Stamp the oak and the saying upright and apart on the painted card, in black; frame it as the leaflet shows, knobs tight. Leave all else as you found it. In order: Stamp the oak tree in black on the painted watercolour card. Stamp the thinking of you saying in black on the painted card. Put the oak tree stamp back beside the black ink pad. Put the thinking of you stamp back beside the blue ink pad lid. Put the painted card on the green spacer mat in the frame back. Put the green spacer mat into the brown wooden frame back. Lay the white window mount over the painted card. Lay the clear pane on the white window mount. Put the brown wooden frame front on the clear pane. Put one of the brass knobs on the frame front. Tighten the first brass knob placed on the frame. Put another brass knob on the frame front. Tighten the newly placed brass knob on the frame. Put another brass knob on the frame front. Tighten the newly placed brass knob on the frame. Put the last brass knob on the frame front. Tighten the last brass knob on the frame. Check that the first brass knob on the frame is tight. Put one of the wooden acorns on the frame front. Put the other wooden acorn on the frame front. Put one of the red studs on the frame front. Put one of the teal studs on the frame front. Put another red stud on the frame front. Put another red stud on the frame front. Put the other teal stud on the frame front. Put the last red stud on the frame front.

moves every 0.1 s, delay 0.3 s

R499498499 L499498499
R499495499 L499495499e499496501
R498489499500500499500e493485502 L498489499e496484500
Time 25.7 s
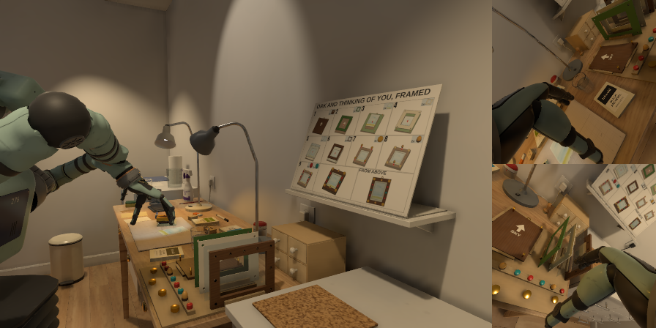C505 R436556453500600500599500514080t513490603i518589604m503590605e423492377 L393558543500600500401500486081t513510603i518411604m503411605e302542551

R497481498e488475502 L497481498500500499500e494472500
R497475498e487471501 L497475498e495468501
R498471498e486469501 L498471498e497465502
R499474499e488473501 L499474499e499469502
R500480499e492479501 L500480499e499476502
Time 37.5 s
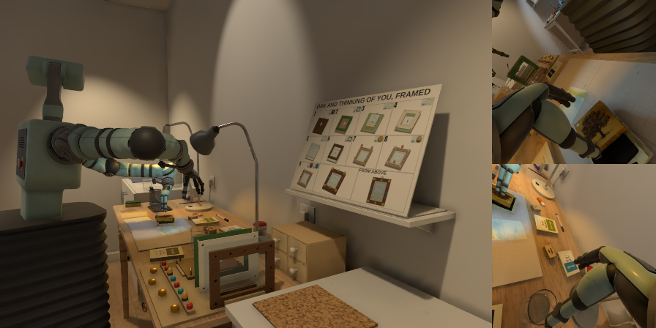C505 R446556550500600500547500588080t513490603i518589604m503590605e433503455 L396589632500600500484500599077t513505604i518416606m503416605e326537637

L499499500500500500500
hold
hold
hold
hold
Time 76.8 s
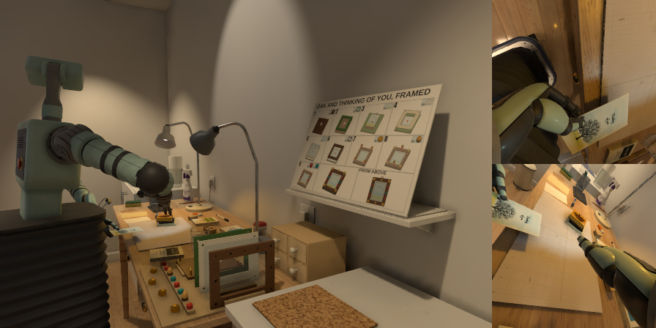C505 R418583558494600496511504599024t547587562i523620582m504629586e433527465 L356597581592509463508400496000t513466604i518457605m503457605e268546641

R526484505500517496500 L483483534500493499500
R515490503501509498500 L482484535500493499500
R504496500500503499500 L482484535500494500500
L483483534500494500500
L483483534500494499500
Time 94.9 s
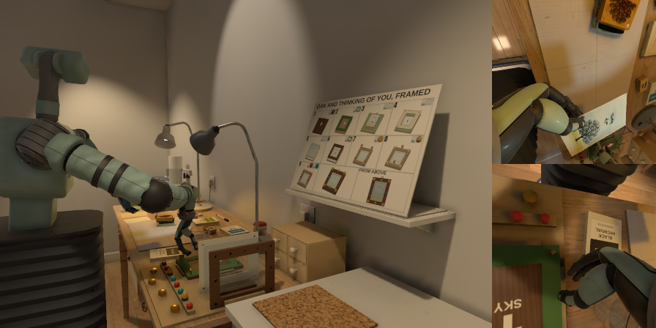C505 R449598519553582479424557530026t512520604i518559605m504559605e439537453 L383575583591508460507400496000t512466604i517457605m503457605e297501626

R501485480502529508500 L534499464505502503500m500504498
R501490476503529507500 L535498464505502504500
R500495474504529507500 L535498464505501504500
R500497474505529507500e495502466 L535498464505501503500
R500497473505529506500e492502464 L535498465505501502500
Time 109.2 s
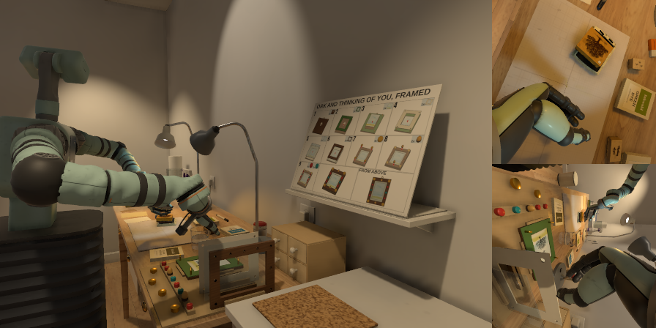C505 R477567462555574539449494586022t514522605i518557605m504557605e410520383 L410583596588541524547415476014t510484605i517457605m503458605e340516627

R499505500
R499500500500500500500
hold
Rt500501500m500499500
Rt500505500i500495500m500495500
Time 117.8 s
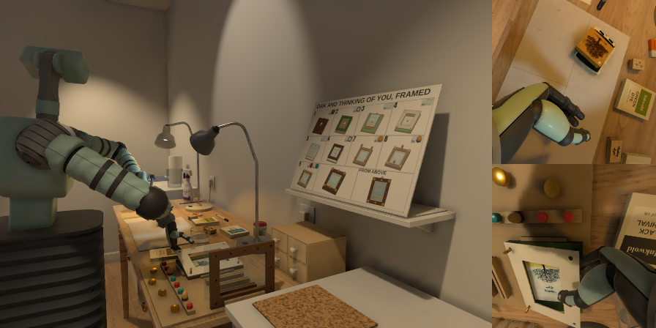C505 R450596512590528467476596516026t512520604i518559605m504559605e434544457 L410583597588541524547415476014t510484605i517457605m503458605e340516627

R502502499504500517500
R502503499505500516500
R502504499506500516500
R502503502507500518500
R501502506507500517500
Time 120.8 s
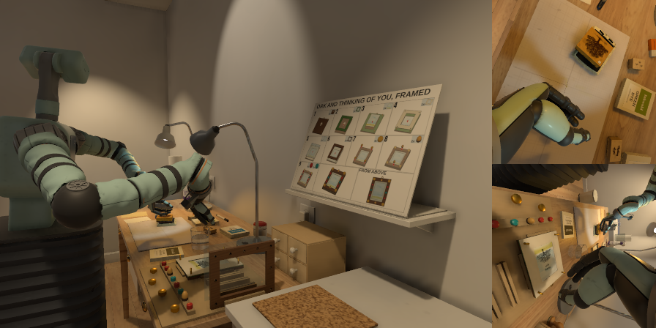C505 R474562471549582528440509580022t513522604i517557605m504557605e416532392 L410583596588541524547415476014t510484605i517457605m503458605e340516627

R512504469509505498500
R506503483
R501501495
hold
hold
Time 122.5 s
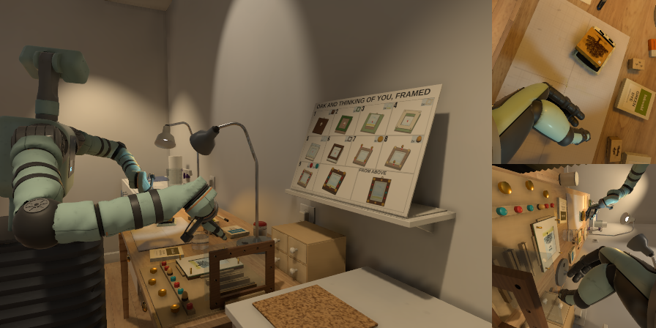C505 R482568453555574539448494585022t513522604i517557605m504557605e406540389 L410583596588541524547415476014t510484605i517457605m503458605e340516627

R498502500
hold
hold
Rt500502500i500498500m500498500
Rt500504500i500496500m500496500
hold
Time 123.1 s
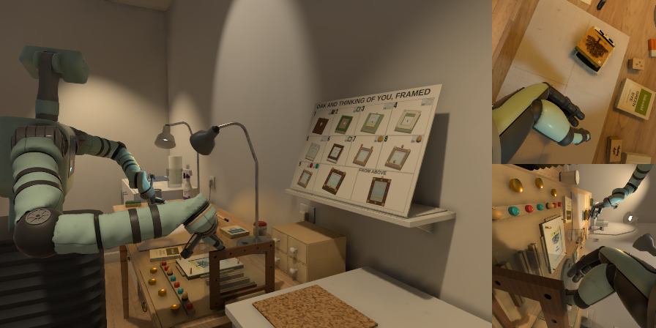C505 R482574453555574539449493586022t513522604i517556605m504557605e404544391 L410583596588541524547415476014t510484605i517457605m503458605e340516627

Rt500503500i500496500m500496500
Rt500503500i500496500m500496500
Ri500496500m500496500
Rt500503500i500496500m500496500
Rt500503500i500496500m500496500
Rt499503500i500496500m500496500
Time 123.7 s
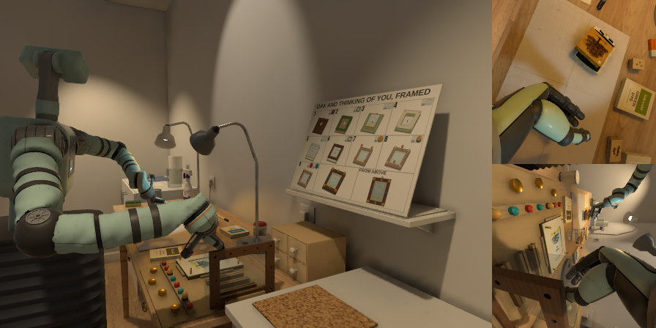C505 R482574453555574539449493586011t513527604i517550605m504550605e404544391 L410583596588541524547415476014t510484605i517457605m503458605e340516627

Rt499503500i500496500m500495500
Rt500503500i500495500m500495500
Rt500504500
Rt500502500m500499500
Rt501510496i500493497m500497498
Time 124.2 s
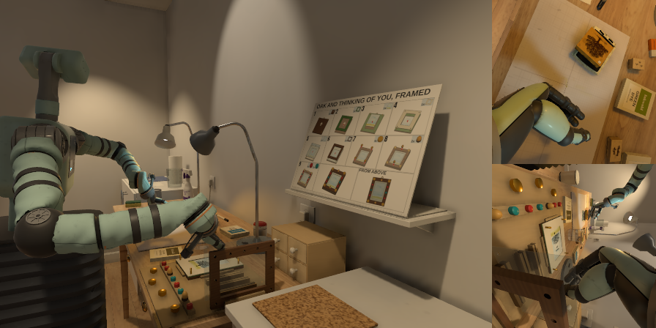C505 R482574453555574539449493586001t513531604i517545605m504544605e404544391 L410583596588541524547415476014t510484605i517457605m503458605e340516627

Rt503521490i499486493m500493496
Rt504529484i498481489m501490494
hold
R499496500i498481489m500489494
R499487500
R499477500
R499472500
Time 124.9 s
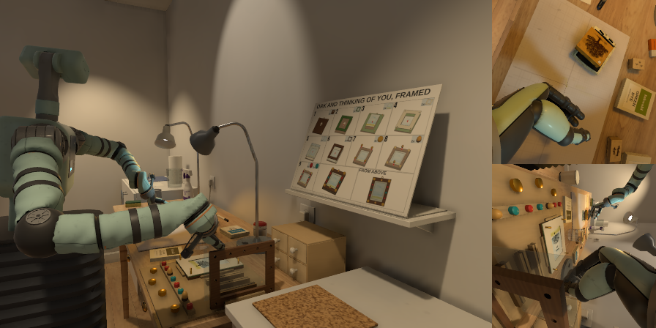C505 R482574453555574539449493586000t513534603i518542605m507542605e404544391 L410583596588541524547415476014t510484605i517457605m503458605e340516627

R499473500
R498483500
R498493500
hold
hold
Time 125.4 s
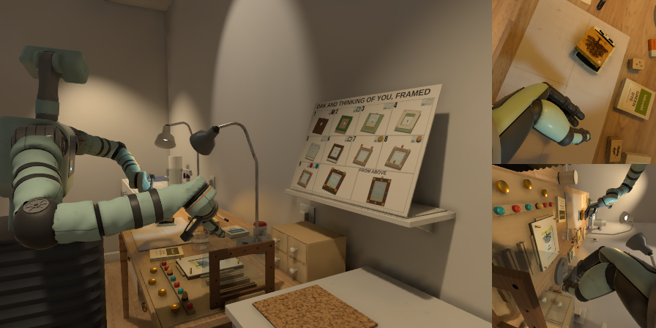C505 R482563453555574539449493586000t513534603i518542605m507542605e406538388 L410583596588541524547415476014t510484605i517457605m503458605e340516627

R493496512496500496500
R485494525491501493500
R479496535487502491500
R475501542484502488500
R474505544483502487500t504527485i498482490m498488493e517497511
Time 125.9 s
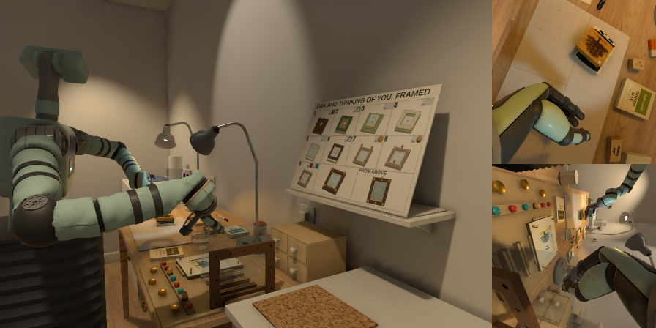C505 R480562456558573535449499586000t513534603i518542605m507542605e406536387 L410583596588541524547415476014t510484605i517457605m503458605e340516627

R475507543482501487500e523506520
R477509541482501487500e526513530
R478510539482501488500m501491494e527519538
R479511537482501488500e526522546
R480513535481501488500e523523551
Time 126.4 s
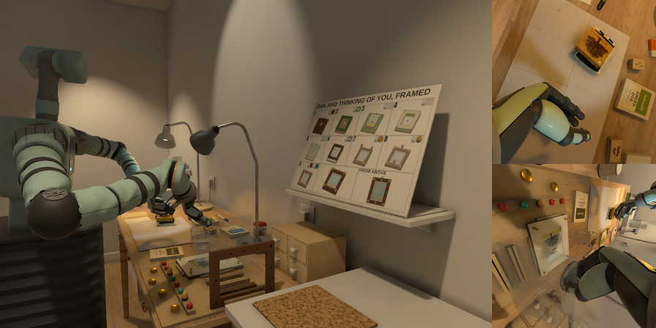C505 R468565478575566510457538582000t513534603i518542605m503542605e416537395 L410583596588541524547415476014t510484605i517457605m503458605e340516627

R481514533481501488500m502493496e517523555
R481515531481501488500
R483517529481501489500
R484519527480500489500
R485521524480500489500
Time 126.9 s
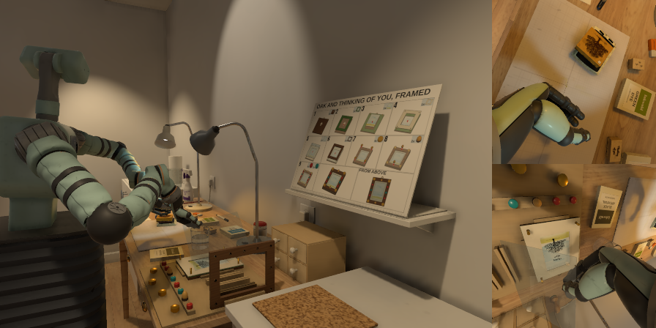C505 R458572497588545487472573562000t513534603i518542605m502541604e426550423 L410583596588541524547415476014t510484605i517457605m503458605e340516627

R487523521481500490500
R490523516482500491500
R493521510484500492500
R495512504491500495500
R498503500t503527485m503492495
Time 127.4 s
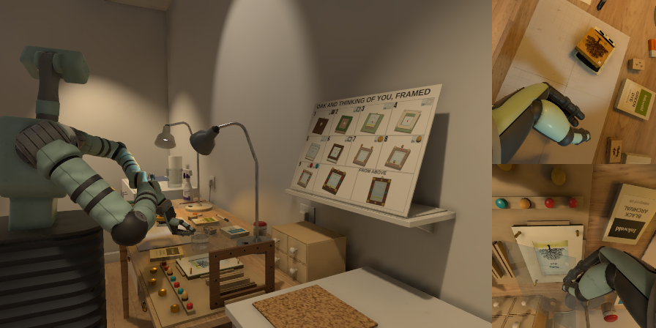C505 R451583511595518475490595530000t513534603i518542605m502541604e422560449 L410583597588541524547415476014t510484605i517457605m503458605e340516627

hold
R500499498500500501500
hold
hold
hold
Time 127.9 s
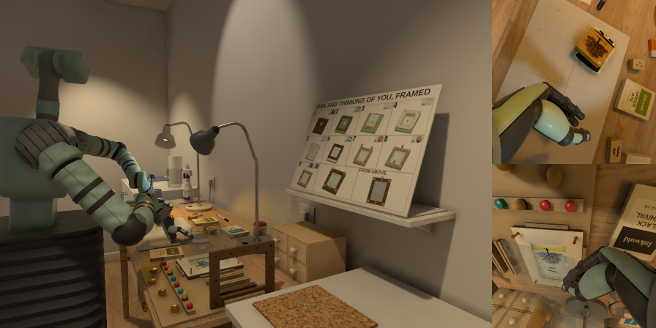C505 R450588513596509473496598519000t514533603i518542605m507542604e420561452 L410583596588541524547415476014t510484605i517457605m503458605e340516627

hold
hold
R500499498
hold
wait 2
R499503498497501501500
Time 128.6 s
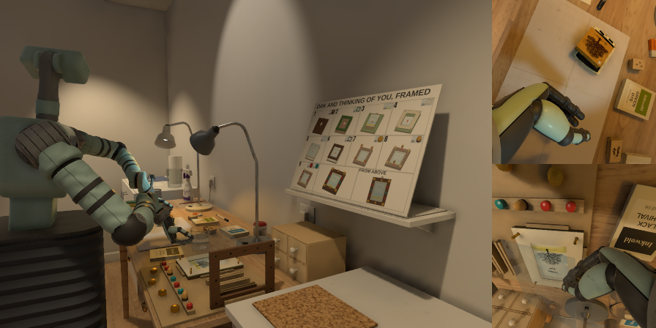C505 R450588513596510473495598519000t514533603i518542605m507542604e420561452 L410583596588541524547415476014t510484605i517457605m503458605e340516627

R499507497495501503500t502528485m498490495
R499509498495501504500
R499510498495502503500
R499510498497501502500m502493496
R500509498
R500505499500500500500
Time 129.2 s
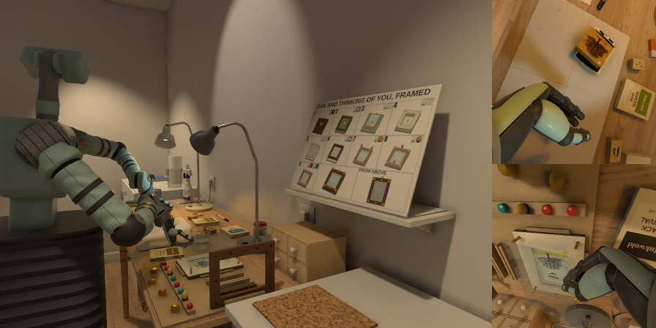C505 R450592513595512470491599512000t513533604i518542605m502541604e418562454 L410583597588541524547415476014t510484605i517457605m503458605e340516627

hold
R499499499
hold
hold
R499499499500501500500
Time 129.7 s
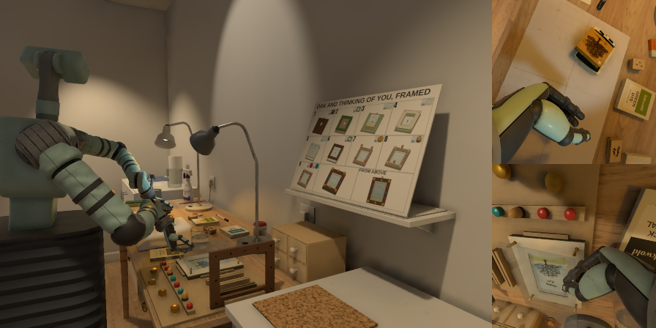C505 R450596512594513470490599510000t513533604i518542605m503542605e418562455 L410583597588541524547415476014t510484605i517457605m503458605e340516627

R498499499
R498498499500501500500
R499498500
hold
R500499500t502528485m502491495
R499500501501501500500
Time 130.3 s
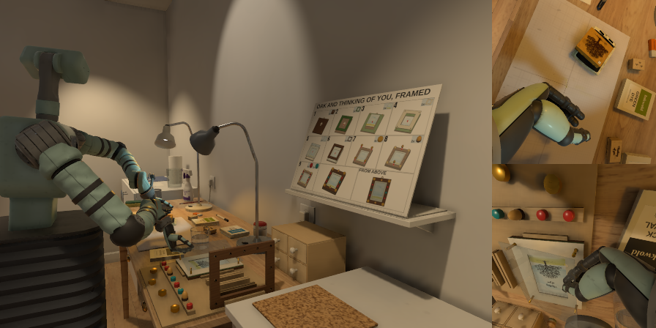C505 R449596513594513468490599510000t513533604i518542605m503542605e418563455 L410583597588541524547415476014t510484605i517457605m503458605e340516627

hold
R499499499
R500500499
hold
hold
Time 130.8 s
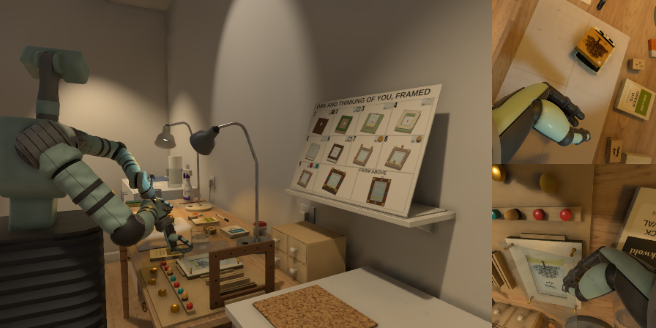C505 R449596513594513467490599511000t513533604i518542605m507542605e417563456 L410583597588541524547415476014t510484605i517457605m503458605e340516627

hold
Rt501515494i499491496m498495497
Rt500499500i500499500m500499500
Ri500501500m501501500
Rt500499500i500502500m501502500
Rt500499500i500502500m501503500
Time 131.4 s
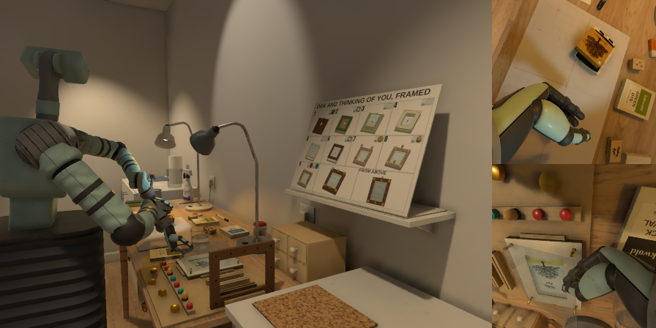C505 R449597513594513467490599511000t514532604i518543605m506542605e418562456 L410583597588541524547415476014t510484605i517457605m503458605e340516627

Rt499498500i500504500m501503500
Rt499491500i500510500m500508500
Rt499489500i500512500m499510500
Rt500492500i500511500m497510500
Rt500496500m498507500
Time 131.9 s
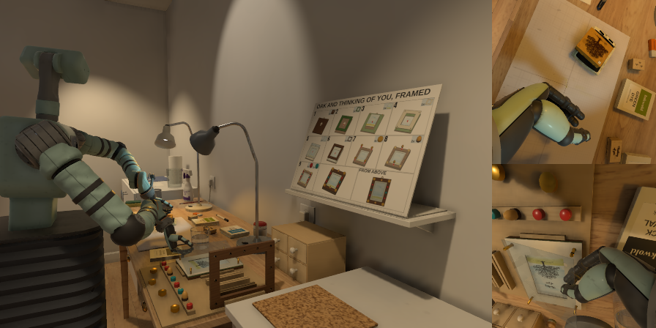C505 R449597513594513467490599511006t513528604i518547605m508547605e418562456 L410583597588541524547415476014t510484605i517457605m503458605e340516627

hold
Rm498502500
hold
hold
R500498498500500504500i499500500
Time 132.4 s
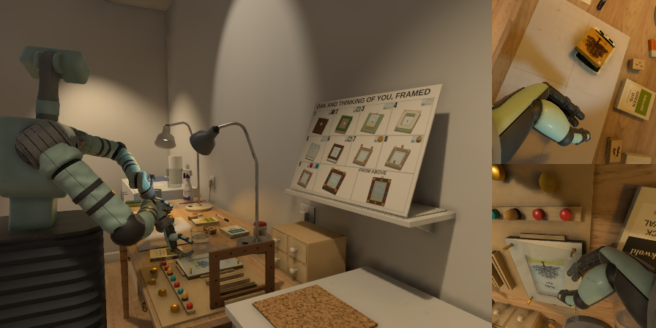C505 R449597513594513467490599511025t513520604i518558605m505558605e418562456 L410583597588541524547415476014t510484605i517457605m503458605e340516627

R501497497502500512500
R502497497503500518500
R503498497504500519500e509493494
R503499498504500519500
R503500498505500519500
R503501498505500518500
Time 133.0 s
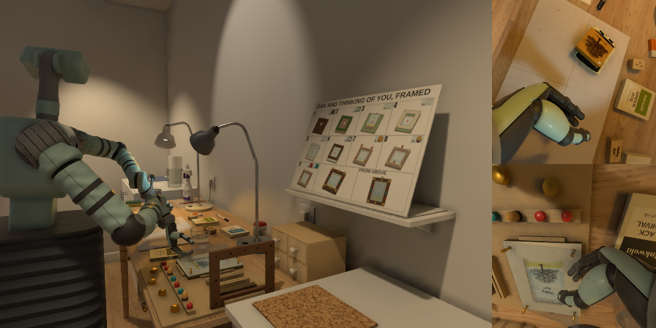C505 R450597513589532468470595514026t513520604i517559605m504559605e420561453 L410583597588541524547415476014t510484605i517457605m503458605e340516627

R503502498506500518500
R503502500507500518500i501500500
R502501504507500518500
R501500508506500516500
R499499510504500511500
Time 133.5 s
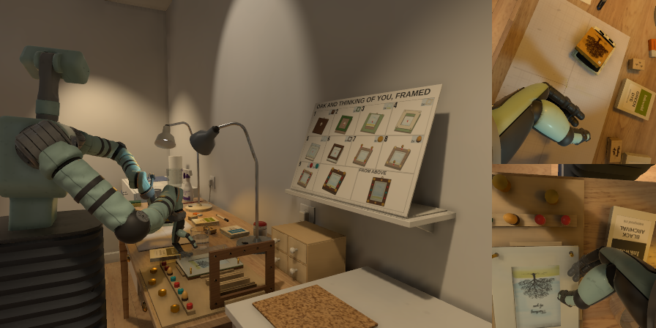C505 R451599512571565473439576523026t513520604i517559605m504559605e423558451 L410583596588541524547415476014t510484605i517457605m503458605e340516627

R497498510502500507500i500499500
R497498511502500504500
R497498508
R498499503
hold
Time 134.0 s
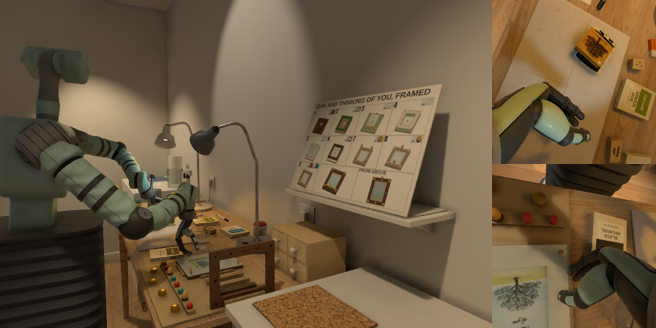C505 R451600518554581479424558528026t513520604i518559605m504559605e424557455 L410583596588541524547415476014t510484605i517457605m503458605e340516627

hold
hold
R500486498t500498500i500503500m500502500
R501473497502501500500
R504463492507503502500
R507457484511505503500e510491476
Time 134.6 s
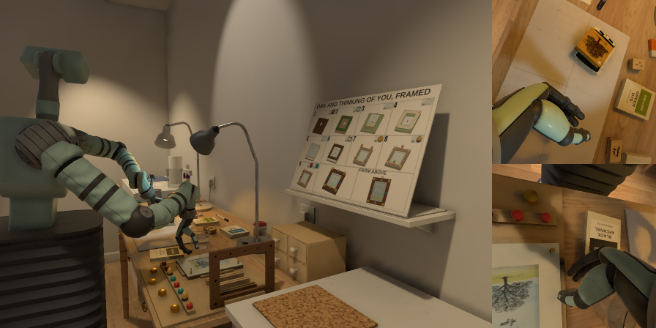C505 R450600520554582480423558529025t513520604i518558605m504559605e425556456 L410583596588541524547415476014t510484605i517457605m503458605e340516627

R512458474514507503500
R516463467514507503500
R519469461514507503500
R521475458514507503500e492500459
R522480456514507502500e486504461
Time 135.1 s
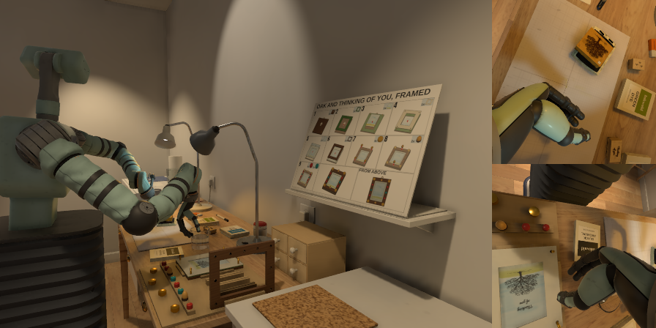C505 R454579512550586491425548545030t513518604i518561605m504560605e430551440 L410583597588541524547415476014t510484605i517457605m503458605e340516627

R522483454515507501500e484504463
R522486453515507501500e482504466
R522488453514507500500e481504472
R522489452514507499500e481504476
R521490453514507499500e483504481
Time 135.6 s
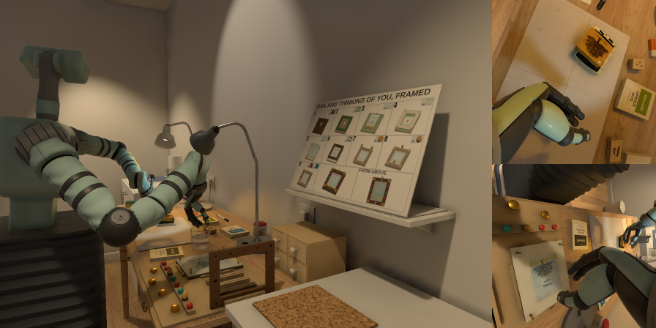C505 R466567489546588510430529565030t513518604i518561605m504560605e422552418 L410583596588541524547415476014t510484605i517457605m503458605e340516627

R521491452514507499500e485504485
R521493452514507499500e487503488
R520498453514507498500e489503491
R519501455513507498500e491503494
R515503461510506498500e495502497
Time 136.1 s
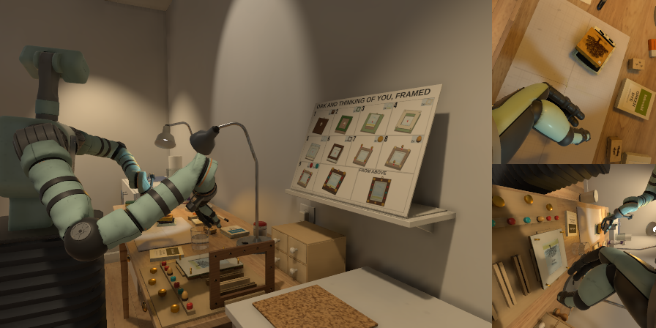C505 R478562463549582528440509579030t513518604i518561605m504560605e413554408 L410583596588541524547415476014t510484605i517457605m503458605e340516627

R511504471507504498500e498501499
R505502484
hold
hold
hold
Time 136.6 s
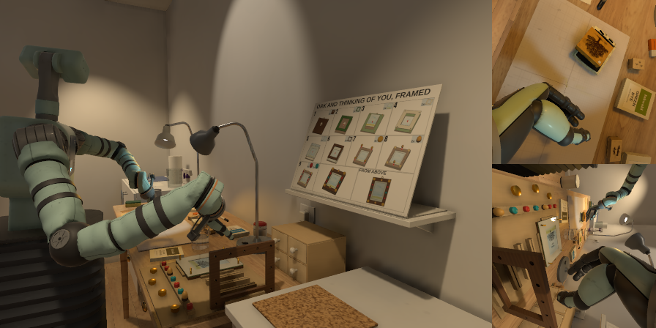C505 R487563443555574540447493585030t513518604i518561605m504560605e410554405 L410583596588541524547415476014t510484605i517457605m503458605e340516627

hold
hold
R499499501
hold
R499498501
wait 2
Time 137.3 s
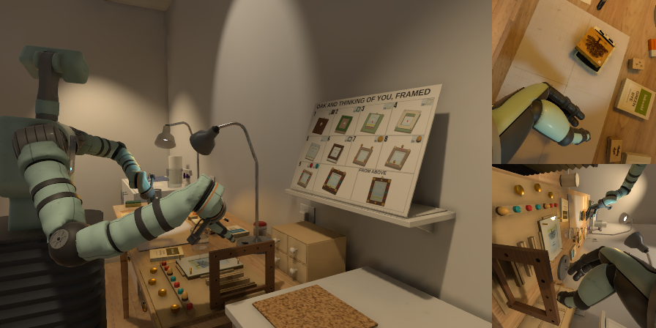C505 R487563443555574539448494585030t513518604i518561605m504560605e410554405 L410583596588541524547415476014t510484605i517457605m503458605e340516627

R497510500500501500500
R496521501
R497523501
R498520500
R499511500
R499502500
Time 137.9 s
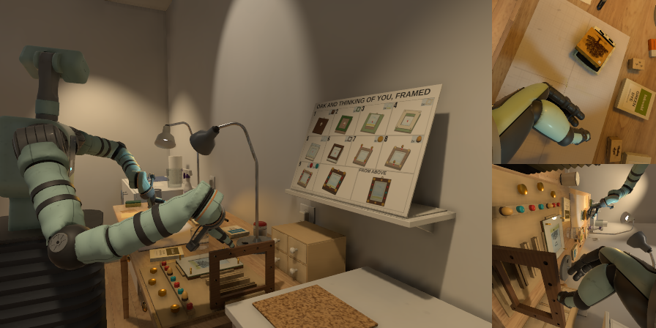C505 R487570443555574539449494585030t513518604i518561605m504560605e408558407 L410583596588541524547415476014t510484605i517457605m503458605e340516627

R499499500500500500500
hold
Rt500503500i500497500m500497500
Rt500505500i500495500m500495500
Rm500495500
Rt500504500i500495500m500495500
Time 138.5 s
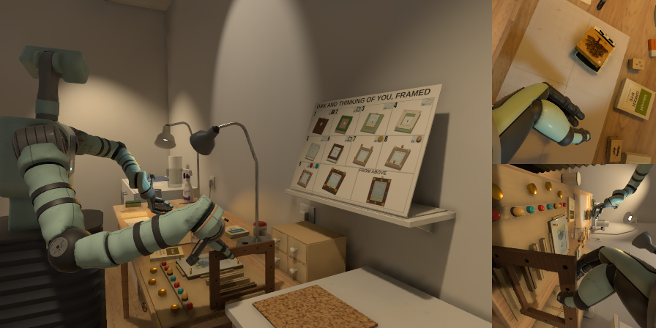C505 R487574443555574539448494585030t513518604i518561605m504560605e407559408 L410583596588541524547415476014t510484605i517457605m503458605e340516627

Rt500504500i500495500m500495500
Ri500495500m500495500
Rt500503500i500495500m500495500
Rt500504500i500495500m500495500
Ri500495500m500495500
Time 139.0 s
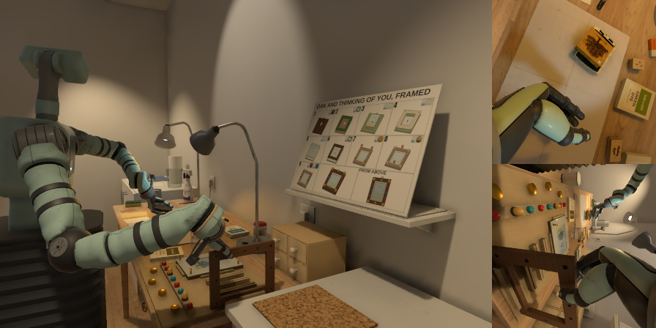C505 R487574443555574539449494585016t513524604i518554605m504553605e407559409 L410583596588541524547415476014t510484605i517457605m503458605e340516627

Rt500504500i500494500m500495500
Rt500499500i500494500m500499500
Rt500506498i499496498m500498498
Rt502518493i499490495m500494497
Rt503530486i498484491m500490495
